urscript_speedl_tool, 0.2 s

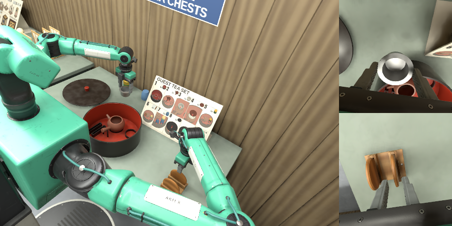R 176 799 554, -1 100 0, 58 0 82, 28. L -146 744 1025, 0 100 1, 82 0 -58, 69. Base. Camera 929, 10 66 75, 99 -15 0

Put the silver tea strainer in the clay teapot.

speedl(in_tool([0.002, 0.000, -0.001, 0.00, 0.00, 0.00]), a=5) # right
rq_move(190) # right
speedl(in_tool([-0.216, 0.045, -0.019, 0.00, 0.00, 0.00]), a=5) # left
rq_move(123) # left
set_base([0.000, 0.000, 0.00])
